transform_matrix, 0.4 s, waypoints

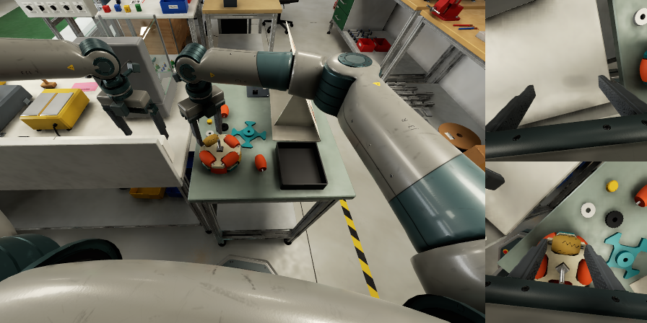R 548 193 85, 0 0 -100, 77 -64 0, 72. L 515 408 96, 0 0 -100, 2 -100 0, 124. Base. Head 8 56. Camera 126 14 589, 55 8 -83, 15 -99 0
right matrix: 0.637 0.771 -0.002 0.548 0.771 -0.637 -0.004 0.193 -0.004 0.001 -1.000 0.085; gripper: 0.072
left matrix: 1.000 0.020 -0.003 0.515 0.020 -1.000 -0.002 0.408 -0.003 0.002 -1.000 0.096; gripper: 0.124
base: 0.000 0.000 0.000
head: 0.147 0.978

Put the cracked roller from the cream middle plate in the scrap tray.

right matrix: 0.637 0.771 -0.001 0.549 0.771 -0.637 -0.004 0.192 -0.004 0.002 -1.000 0.077
left matrix: 1.000 0.020 -0.003 0.515 0.020 -1.000 -0.001 0.408 -0.003 0.001 -1.000 0.096
